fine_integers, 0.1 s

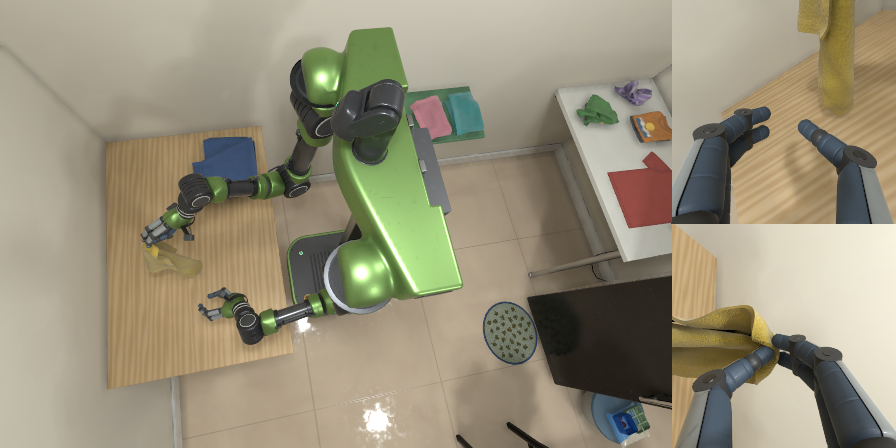R 619 -32 460, 87 41 -25, 23 11 97, 0, tips 0 -18 142, 12 -4 144, -12 -3 145. L 516 149 236, 84 -28 -47, -48 -78 -39, 30, tips 0 24 145, 12 -23 147, -12 -23 146. Base. Camera 205 300 1524, -13 -27 -95, -98 18 9
61915,-3235,45980,11064,17512,13524,0,0,-1849,14215,1152,-437,14384,-1152,-253,14497,51647,14917,23638,-24357,10047,-15701,3026,0,2433,14521,1151,-2297,14675,-1151,-2310,14647,0,0,0

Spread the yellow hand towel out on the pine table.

61911,-3261,45142,11142,17582,13477,0,0,604,13030,1152,-2333,13185,-1152,-2202,13199,53506,11079,23801,-24907,7968,-17859,3009,0,2440,14517,1151,-2308,14670,-1151,-2321,14641,2,2,2
